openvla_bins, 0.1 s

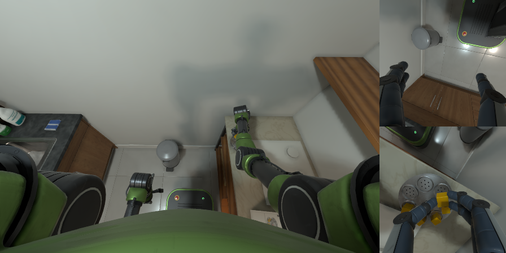R 345 68 998, -2 47 88, -56 -74 38, 17, tips 0 -17 145, 12 17 147, -12 17 146. L -228 362 794, -8 23 97, 4 97 -23, 126, tips 0 75 145, 12 -74 147, -12 -74 147. Base. Camera 1821, 0 -50 -87

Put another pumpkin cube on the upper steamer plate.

128 128 128 128 128 128 5 128 128 128 128 128 128 128 128 128 128 128 128 128 128 128 255 128 128 128 128 128 128 128 128 128 128 128 128
